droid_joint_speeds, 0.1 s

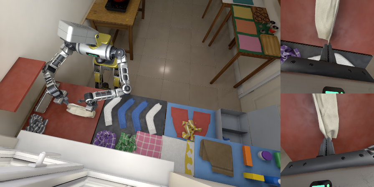R joints 64 32 -55 92 67 -101 -41, 502 -146 871, 10 11 -99, 99 1 11, 2. L joints 68 26 -61 91 67 -100 -36, 497 98 871, 10 -9 -99, -99 3 -10, 2. Torso joints 338. Base. Camera 781 557 1980, -43 -9 -90, -24 97 2

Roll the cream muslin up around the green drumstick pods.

[0.00, 0.00, 0.00, 0.00, 0.00, 0.00, 0.00, 1.00, 0.00, 0.00, 0.00, 0.00, 0.00, 0.00, 0.00, 0.96, 0.000, 0.000, 0.000, 0.00]
